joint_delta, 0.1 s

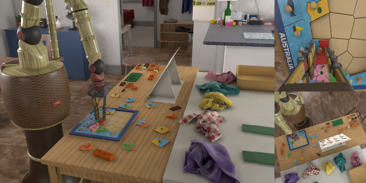R joints -12 20 48 97 -1 14 -96, 468 89 43, 0 0 -100, 95 32 0, 25. Torso joints 307. Base. Camera 1470 -808 725, -59 71 -38, 78 63 -3

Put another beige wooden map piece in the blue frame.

R489461487527500527541500 B500500500
